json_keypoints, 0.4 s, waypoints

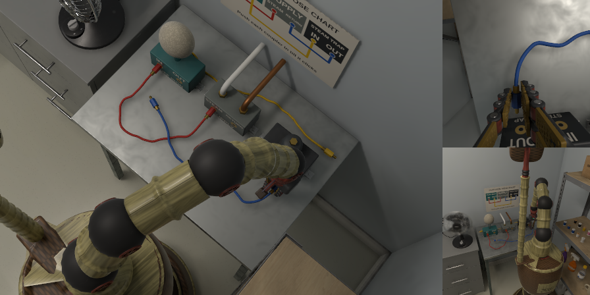R 553 -131 881, -1 0 -100, -3 100 0, 17. Camera 88 -275 2681, 23 18 -96, 73 -69 5
{"arm": {"points": [554.3, -130.8, 1001.5, 553.5, -149.2, 881.4, 552.4, -112.1, 881.5]}}

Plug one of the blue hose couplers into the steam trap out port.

{"arm": {"points": [581.3, -125.9, 995.2, 582.1, -136.0, 875.2, 579.6, -116.0, 875.2]}}
